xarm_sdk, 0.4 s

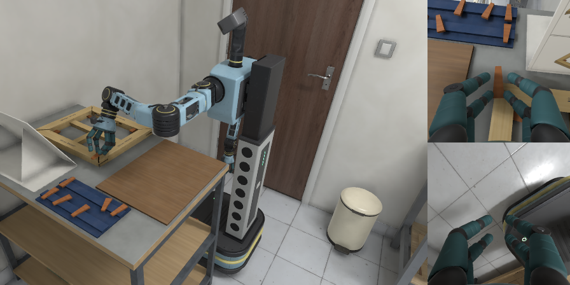R 149 -281 373, 0 0 -100, -83 56 0, 20, tips 19 -18 131, 19 18 131, -19 18 131, -19 -18 131. L 336 576 925, -7 53 -84, 99 13 0, 27, tips 19 22 131, 19 -21 131, -19 -17 133, -19 16 133. Base. Camera -518 1255 1634, 39 -75 -53, -86 -50 8
right.set_servo_cartesian([149.4, -280.6, 373.1, 179.8, -0.1, -124.0])
right.set_gripper_position(150)
right.move_thumb(18.6, -17.9, 131.3)
right.move_index(18.6, 18.0, 131.3)
right.move_middle(-18.6, 18.0, 131.3)
right.move_ring(-18.6, -18.0, 131.3)
left.set_servo_cartesian([335.7, 576.0, 925.4, -179.9, -32.6, 97.5])
left.set_gripper_position(203)
left.move_thumb(18.6, 21.6, 131.0)
left.move_index(18.6, -21.3, 130.8)
left.move_middle(-18.6, -16.5, 132.9)
left.move_ring(-18.6, 15.9, 132.9)
base.move(0.0, 0.0, 0.0)

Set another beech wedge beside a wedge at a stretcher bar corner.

right.set_servo_cartesian([149.6, -280.7, 373.0, 179.8, -0.1, -124.0])
right.set_gripper_position(151)
right.move_thumb(18.6, -18.0, 131.3)
right.move_index(18.6, 18.0, 131.5)
right.move_middle(-18.6, 18.0, 131.5)
right.move_ring(-18.6, -18.0, 131.5)
left.set_servo_cartesian([410.9, 497.8, 904.3, -179.7, -32.6, 100.8])
left.move_index(18.6, -21.4, 130.8)
left.move_middle(-18.6, -3.8, 128.8)
left.move_ring(-18.6, 3.7, 128.7)
base.move(-0.1, -0.1, 0.0)
